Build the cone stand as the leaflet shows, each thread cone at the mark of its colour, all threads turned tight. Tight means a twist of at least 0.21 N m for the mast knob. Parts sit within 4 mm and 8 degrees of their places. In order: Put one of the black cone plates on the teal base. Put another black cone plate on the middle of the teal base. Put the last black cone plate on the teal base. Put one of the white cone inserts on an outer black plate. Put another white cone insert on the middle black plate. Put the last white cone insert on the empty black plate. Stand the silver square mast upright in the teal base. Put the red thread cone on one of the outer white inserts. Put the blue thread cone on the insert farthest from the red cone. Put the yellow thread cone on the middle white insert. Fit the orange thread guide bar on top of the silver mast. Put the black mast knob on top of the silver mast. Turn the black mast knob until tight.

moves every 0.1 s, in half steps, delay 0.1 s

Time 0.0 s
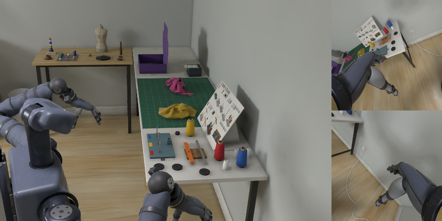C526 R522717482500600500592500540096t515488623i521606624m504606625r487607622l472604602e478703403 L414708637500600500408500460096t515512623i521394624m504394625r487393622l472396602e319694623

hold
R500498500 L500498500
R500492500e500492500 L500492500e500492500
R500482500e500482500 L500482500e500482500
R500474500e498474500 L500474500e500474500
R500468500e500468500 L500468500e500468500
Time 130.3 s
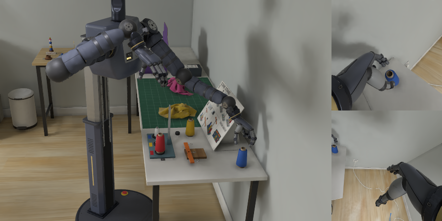C526 R490643609500600500587500451096t515488623i521606624m504606625r487607622l472604602e400630596 L606754677490594467404500529056t515489624i524418625m506418625r490460566l479461559e530692754

L502548500
L500542500
L500530502
L500514500
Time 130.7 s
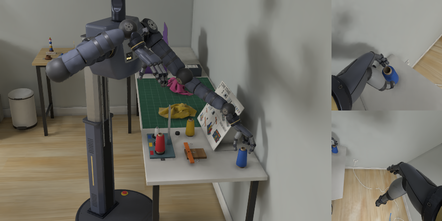C526 R490643609500600500587500451096t515488623i521606624m504606625r487607622l472604602e400630596 L607763677490594467404500529056t515489624i524418625m506418625r490460566l479461559e531689749

hold
hold
Lt500495500i500504500m500504500
L500502502i500505500m500505500
Lt500495500i500505500m500505500
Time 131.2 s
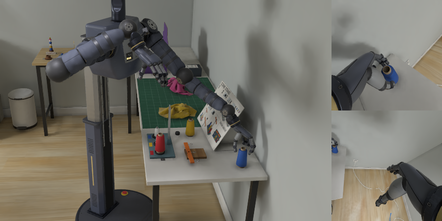C526 R490643609500600500587500451096t515488623i521606624m504606625r487607622l472604602e400630596 L607764677490594467404500529054t515488624i524419625m506419625r490460566l479461559e531688747

Lt500496500i500505500m500505500
Lt500496500i500505500m500505500
Lt500496500i500505500m500505500
Lt500501500i500502500m500499500
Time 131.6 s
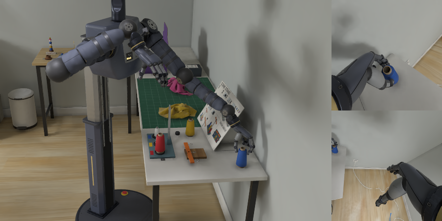C526 R490643609500600500587500451096t515488623i521606624m504606625r487607622l472604602e400630596 L607765677490594467404500529042t515483624i524425625m506425625r490460566l479461559e531688747

Lt500487498i499506499m500505499r500500499l500500499
Lt502474493i499512497m500511496r500500497l500500497
Lt503464488i498517495m499517494
Lt503467489r500500497l501500497
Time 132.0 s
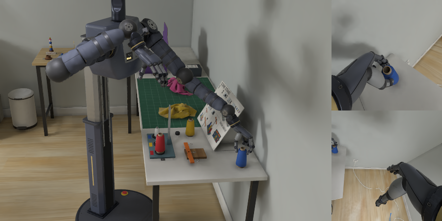C526 R490643609500600500587500451096t515488623i521606624m504606625r487607622l472604602e400630596 L607765677490594467404500529039t515480624i524427625m506426625r490460565l479461558e531688747

Lt503466489i498519495m499518494r500500497
Ll501499498
Lm500518494r500500497l500500498
hold
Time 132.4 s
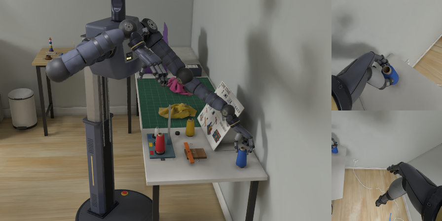C526 R490643609500600500587500451096t515488623i521606624m504606625r487607622l472604602e400630596 L607765677490594467404500529037t515480624i524427625m505427625r490460561l479460555e531688747

L500496500r500499497l500500498
L500484500
L502468500
L502446500t504466488i497519495r500499498l500499499
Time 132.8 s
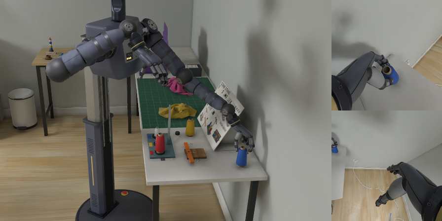C526 R490643609500600500587500451096t515488623i521606624m504606625r487607622l472604602e400630596 L607762677490594467404500529037t515480624i524428625m506427625r490459558l479460552e531689749

L500426500
L500412502
L500402500r499499499l500499499
L499398498
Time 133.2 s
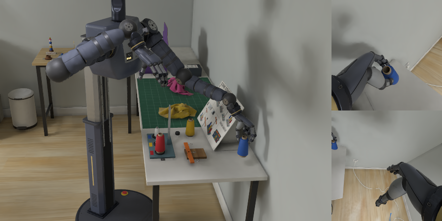C526 R490643609500600500587500451096t515488623i521606624m504606625r487607622l472604602e400630596 L607743678490594467404500528037t515479624i524427625m505427625r490458556l478459551e531692757

L500396500
L500396502500502500500e523480516
L499398504500504500500
L498398508500506502500
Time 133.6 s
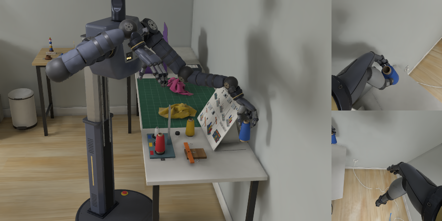C526 R490643609500600500587500451096t515488623i521606624m504606625r487607622l472604602e400629596 L607720678490594467404500529037t515479624i524427625m505427625r489458556l478458551e535689761

L496400517500510502500
L490406531500520500500
L488418548500528500500
L482440570500534500500
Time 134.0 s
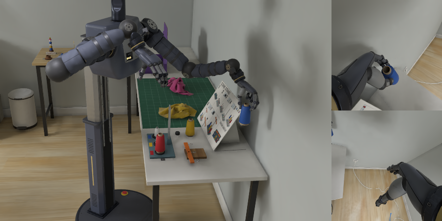C526 R490643609500600500587500451096t515488623i521606624m504606625r487607622l472604602e400629596 L605702683487594469408500539037t515479624i524427625m505427625r489458556l478458551e539685764

L476462587500540502500
L473474596500536502500
L473478596500528500500
L471478596500522500500
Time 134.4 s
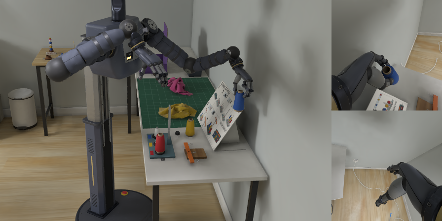C526 R490643609500600500587500451096t515488623i521606624m504606625r487607622l472604602e400629596 L599693702479594473421500562037t515479624i524427625m505427625r489458556l478458551e541683780

L471478596500518502500
L471478596500516502500
L472478594500514502500
L475478591500514502500
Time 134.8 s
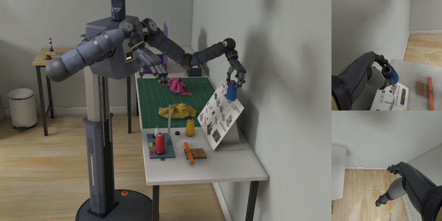C526 R490643609500600500587500451096t515488623i521606624m504606625r487607622l472604602e400629596 L593688723476594476430500572037t515479624i524427625m505427625r489458556l478458551e537682797

L477480583500514502500
L482486563500512500500
L487492542500508500500
L495496519
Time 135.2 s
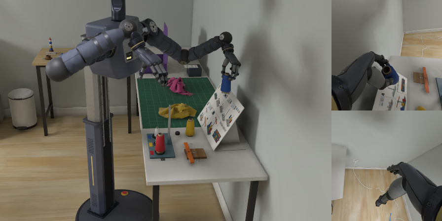C526 R490643610500600500587500451096t515488623i521606624m504606625r487607622l472604602e400629596 L588684739474594479437500578037t515479624i524427625m505427625r489458556l478458551e533680810

hold
L500500500
L500500500
B500500501
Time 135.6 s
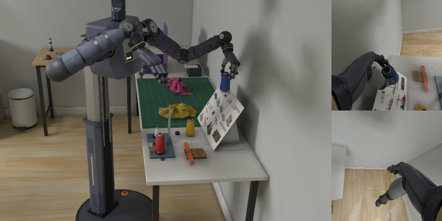C526 R490643609500600500587500451096t515488623i521606624m504606625r487607622l472604602e400629596 L587684741473594479438500578037t515479624i524427625m505427625r489458556l478458551e532679812

B503500508
B509500521
L502500500 B515500536
R510502501 L508504502 B519501549
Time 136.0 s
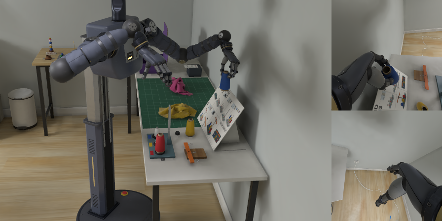C526 R496643611500600500589500454096t515488623i521606624m504606625r487607622l472604602e405629594 L588683746475594478435500576037t515479624i524427625m505427625r489458556l478458551e531679814

B523501559
R507500504 B527502565
L499498504 B529502569
B529502571
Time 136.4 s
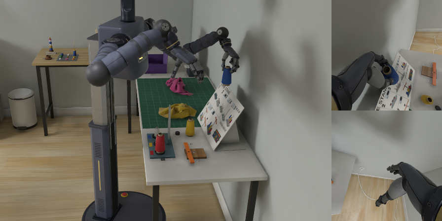C526 R529643620500600500596500472096t515488623i521606624m504606625r487607622l472604602e439630587 L594684771479594473422500562037t515479624i524427625m505427625r489458556l478458551e525679825

B527502568
B525502563
B522501554
B518501542
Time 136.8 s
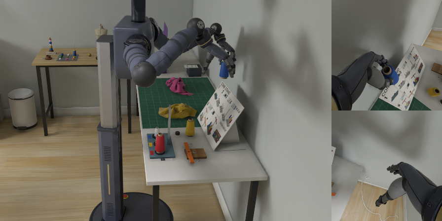C526 R564643639500600500600500494096t515488623i521606624m504606625r487607622l472604602e489629588 L594684801485594469410500543037t515479624i524427625m505427625r489458556l478458551e512679840

L497498497 B512501530
R493500496 B507500517
R491498494 L497496495 B499500508
B487500512
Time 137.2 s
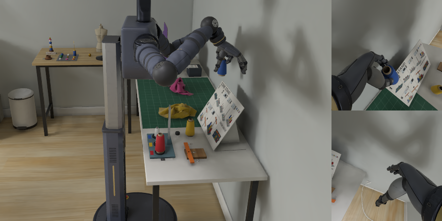C526 R573643646499600500600501500096t515488623i521606624m504606625r487607622l472604602e501629589 L593684808487594468407500537037t515479624i524427625m505427625r489458556l478458551e509679843

B473500525
R489496503 L487494503 B461499540
L484494506 B451498550
R488494507 L488496507 B444497556
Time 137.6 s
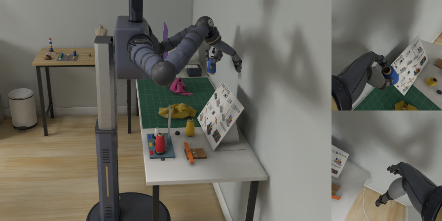C526 R567644654499600500600501508096t515488623i521606624m504606625r487607622l472604602e499630592 L572684818489594468405500530037t515479624i524427625m505427625r489458556l478458551e491679845

B441497559
B440497559
B443497556
B449497550
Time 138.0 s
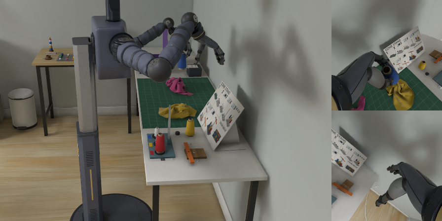C526 R550643673500600500597500526096t515488623i521606624m504606625r487607622l472604602e497629599 L527684835496594466401500512037t515479624i524427625m505427625r489458556l478458551e443679846

B458498541
B469499529
R508504500 L508502500 B482499516
R511506497 L513502497 B493499504
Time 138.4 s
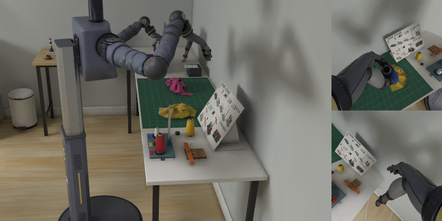C526 R537642682500600500593500537096t515488623i521606624m504606625r487607622l472604602e494629603 L496684840501594466400501500037t515479624i524427625m505427625r489458556l478458551e409679842

B497500490
B494500477
L500500498 B489500464
R489494493 L493494494500502500500 B484500453
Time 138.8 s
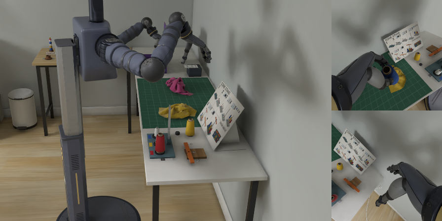C526 R535644674499600500595501532096t515488623i521606624m504606625r487607622l472604602e484630597 L502685834498594466400500506037t515479624i524427625m505427625r489458556l478458551e411679840

B481500444
R493498494 L495496495 B478501436
B477501429
R502502500 B476501425
